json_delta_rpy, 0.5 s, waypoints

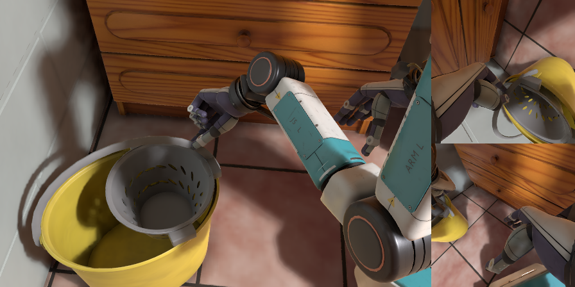R 259 10 341, 9 59 -80, 73 -58 -35, 93, tips 15 -10 122, 21 103 119, 4 105 123, -13 105 119, -28 101 98. L 487 195 311, 22 79 -58, -68 55 49, 0, tips 15 -42 122, 16 -60 122, 7 -33 75, -8 -29 70, -17 -31 62. Camera 117 579 1017, 38 -46 -80, -77 -63 -1

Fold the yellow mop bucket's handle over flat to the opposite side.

{"right": {"position": {"x": 0.2, "y": -0.2, "z": 0.4}, "rotation": {"roll": -0.1, "pitch": -0.6, "yaw": 0.2}, "thumb": {"thumb_x": -0.1, "thumb_y": 0.0, "thumb_z": 0.0}}, "left": {"position": {"x": 19.1, "y": -9.0, "z": -16.2}, "rotation": {"roll": 13.6, "pitch": 13.6, "yaw": -8.2}, "thumb": {"thumb_x": 2.0, "thumb_y": -6.0, "thumb_z": -2.0}, "index": {"index_x": 0.2, "index_y": 2.2, "index_z": -1.1}, "middle": {"middle_x": 0.0, "middle_y": 0.0, "middle_z": 1.0}, "ring": {"ring_x": 0.1, "ring_y": 0.0, "ring_z": -2.1}, "little": {"little_x": 0.9, "little_y": -0.3, "little_z": 1.0}}}
